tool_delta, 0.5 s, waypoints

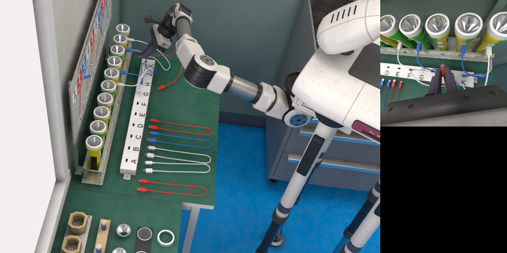R -14 1359 1550, -53 84 -13, -23 0 97, 11. Base. Camera 2285, 9 75 66, 99 -12 0

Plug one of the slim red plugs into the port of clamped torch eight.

R532491545480503530489 B500500500
